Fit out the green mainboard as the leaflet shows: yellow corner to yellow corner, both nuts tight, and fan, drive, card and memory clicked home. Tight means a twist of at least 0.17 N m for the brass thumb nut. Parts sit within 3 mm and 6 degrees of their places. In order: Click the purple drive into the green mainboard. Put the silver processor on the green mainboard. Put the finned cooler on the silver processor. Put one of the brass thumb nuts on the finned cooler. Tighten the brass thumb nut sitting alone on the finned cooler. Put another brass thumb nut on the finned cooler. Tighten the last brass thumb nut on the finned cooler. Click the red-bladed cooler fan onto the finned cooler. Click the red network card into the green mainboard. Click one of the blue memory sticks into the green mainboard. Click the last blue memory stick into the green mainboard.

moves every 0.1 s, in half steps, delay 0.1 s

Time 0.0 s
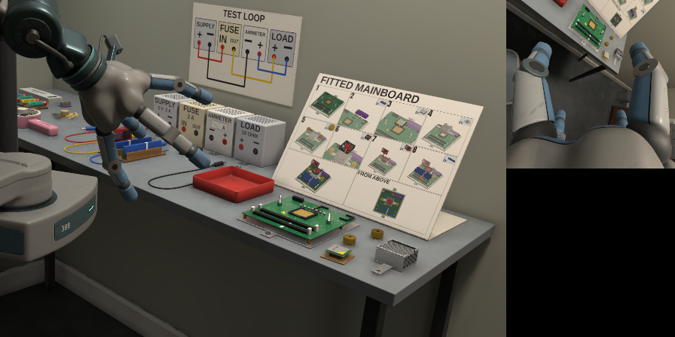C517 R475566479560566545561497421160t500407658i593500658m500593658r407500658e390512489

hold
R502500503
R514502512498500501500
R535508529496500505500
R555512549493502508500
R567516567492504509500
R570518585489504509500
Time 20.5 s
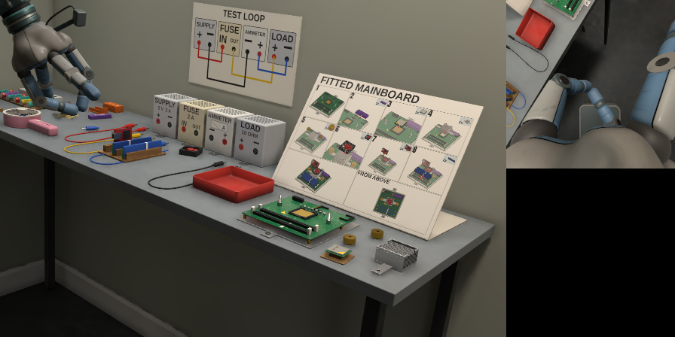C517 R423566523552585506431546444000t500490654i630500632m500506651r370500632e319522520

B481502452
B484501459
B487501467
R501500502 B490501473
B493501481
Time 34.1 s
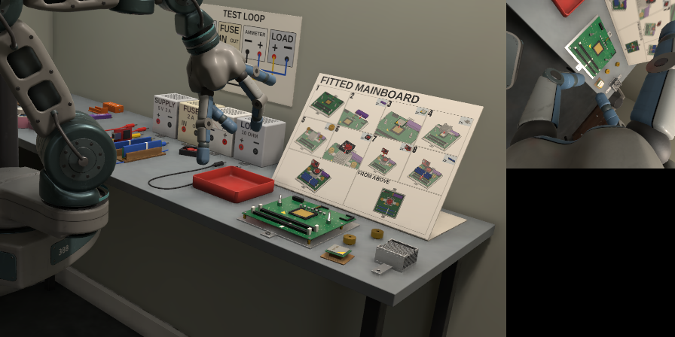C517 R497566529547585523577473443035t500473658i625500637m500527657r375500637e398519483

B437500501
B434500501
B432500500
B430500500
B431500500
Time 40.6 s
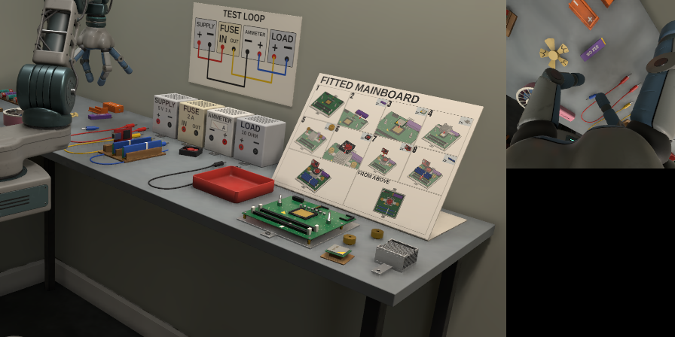C517 R385591728500600502570501429035t500473658i625500637m500527657r375500637e385525656

R495528514
R499510506500502500500
hold
R502498499500500500500
hold
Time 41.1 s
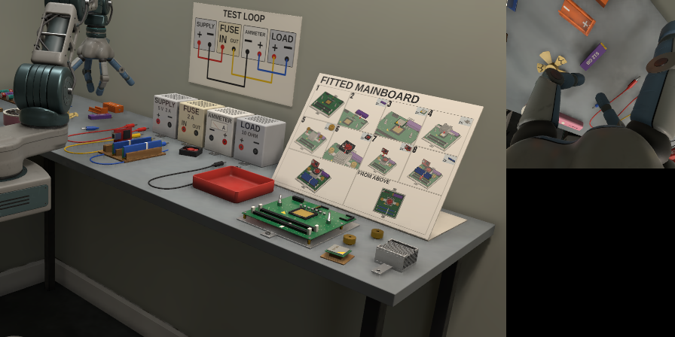C517 R384596730500600500565500424035t500473658i625500637m500527657r375500637e384527658

hold
R503524520
R506548541500498500500
R506564544
R505564529
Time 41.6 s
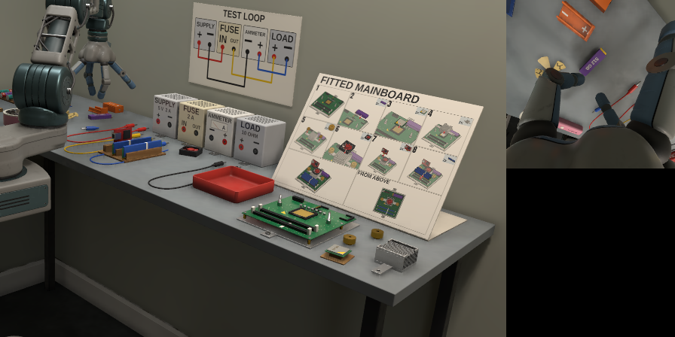C517 R385602736500600499566499425035t500473658i625500637m500527657r375500637e383534665

R504556515
R500548507
R501538502
R502530499
R500516500
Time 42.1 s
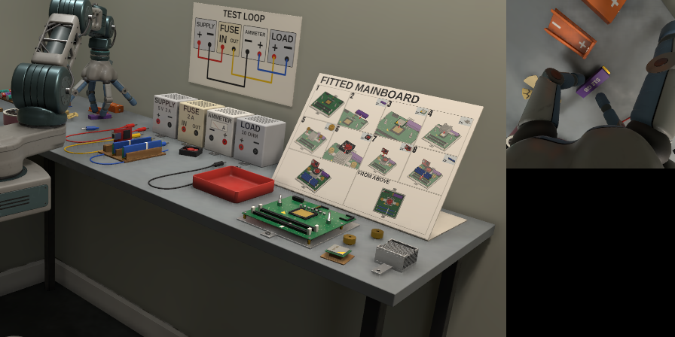C517 R386616739501600499566499425035t500473658i625500637m500527657r375500637e384538668

hold
hold
hold
R502500499500498500500t500505500m500496500
R503500500501498502500
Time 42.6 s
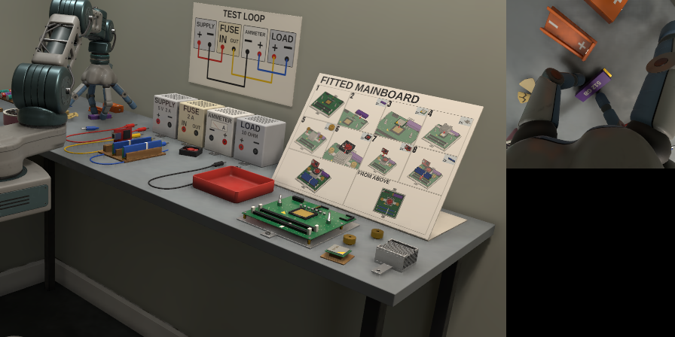C517 R385617739501600500566499425033t500474658i625500637m500526657r375500637e384538668

Rt500505500m500496500
Rt500505500m500496500
Rt500505500m500496500
Rt500505500m500496500
Rt500505500m500496500
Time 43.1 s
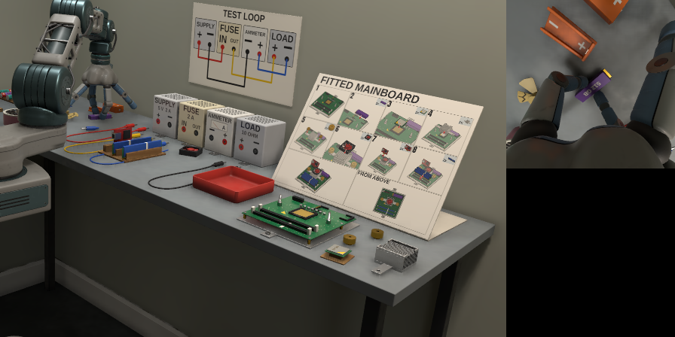C517 R386617739500600500566500425020t500481658i625500637m500521657r375500637e384538668

Rt500502499i499500501m500497499r501500501
Rt500503498i502500498m500493497r498500498
hold
Rm500494497
hold
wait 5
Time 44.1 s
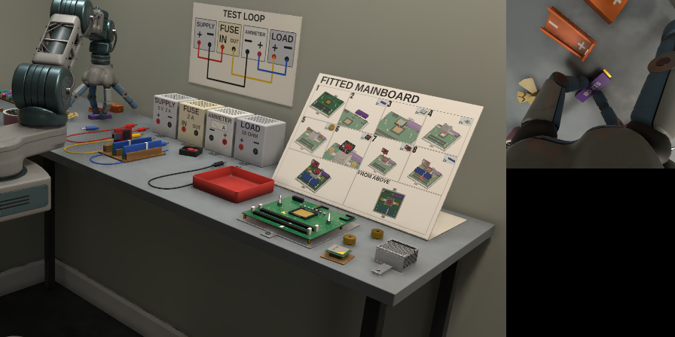C517 R386617739500600500566500425018t500482657i626500636m500519657r374500636e384538668

hold
R500494500
R500486500
R500478500
R502470499
R500462500
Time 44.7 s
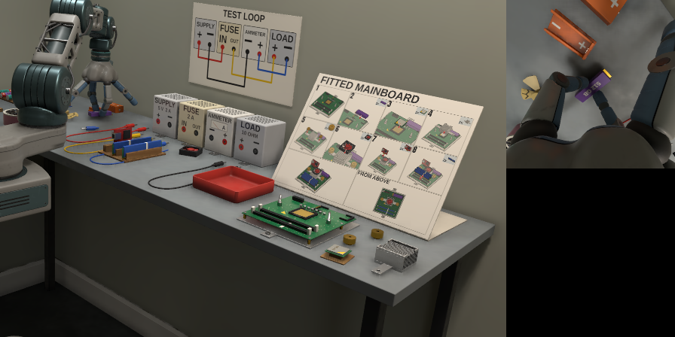C517 R386613739500600500566500425018t500482657i626500636m500519657r374500636e384537667

R499458498
R499472498
hold
hold
R500500500
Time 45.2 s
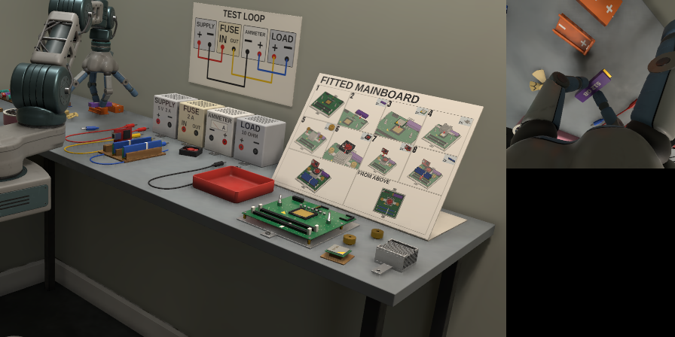C517 R386607739500600500566500425018t500482657i626500636m500519657r374500636e384535667

R500494500
R500468500500498500500
R499438498503494500500e504490489
R490420493511484501500e511472469
R481418485518476504500e512454450
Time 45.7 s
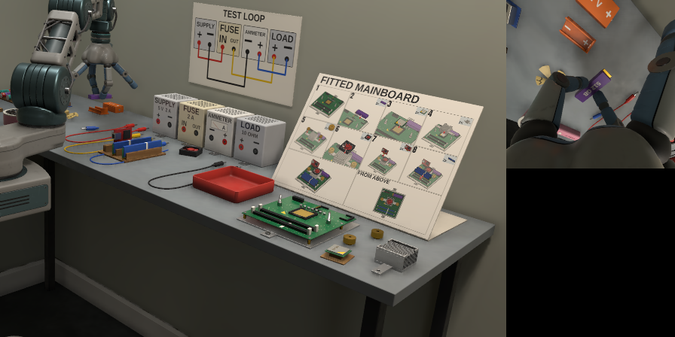C517 R385596738499600504571503429018t500482657i626500636m500519657r374500636e385532664

R467432477521470504500
R459446473521468504500
R454460470521468501500
R454468470523468500500
R453474468523468500500
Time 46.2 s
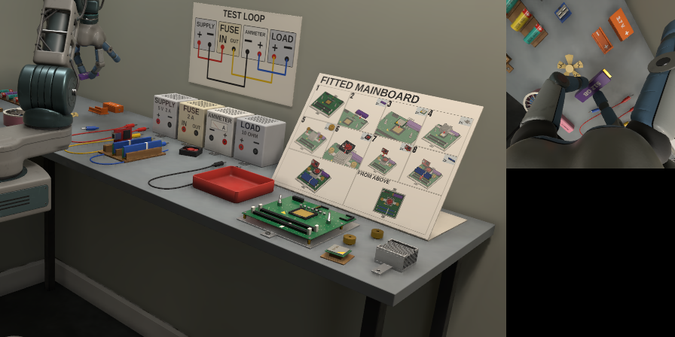C517 R374582732494597523587516454018t500482657i626500635m500519657r374500635e385519645

R453474468523470500500
R453474468523470497500
R447474467525470496500
R445472464524470495500
R442470464524472495500
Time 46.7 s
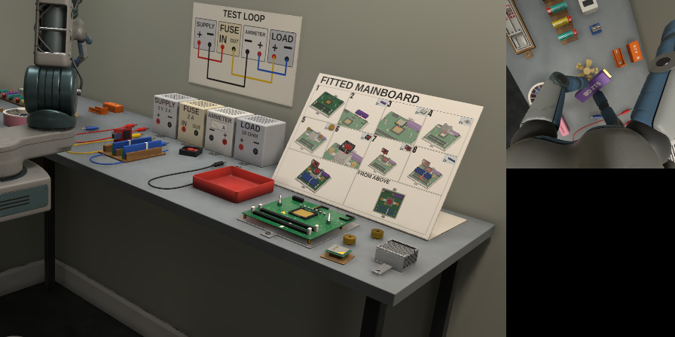C517 R361575724488590541597520484018t500482657i626500635m500519657r374500635e386512627

R443470465521476494500
R448474469516482495500
R470484480
hold
R500500500
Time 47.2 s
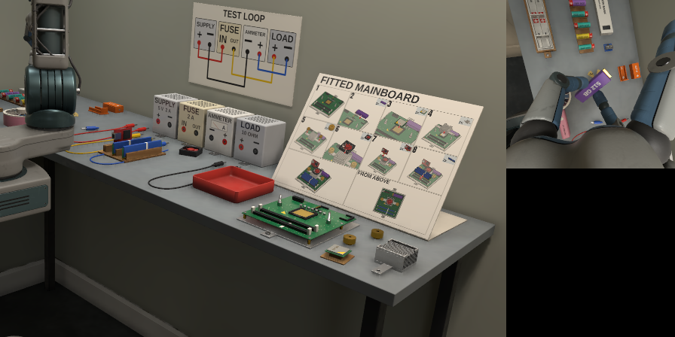C517 R351570718485585550598518500018t500482657i626500635m500519657r374500635e386511618

hold
hold
B498500496
B495500488
B492500478
